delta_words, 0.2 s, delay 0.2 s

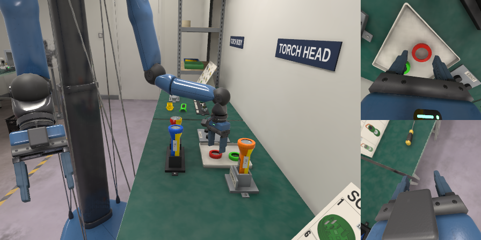R -253 292 370, 35 74 -57, -86 0 -52, 66. L 168 459 888, 0 100 -1, -51 0 86, 65. Base. Camera 511, 1 36 93, 100 -2 0

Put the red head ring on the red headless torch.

L left 2 down 31 away 2 tipaway 0 B500500500
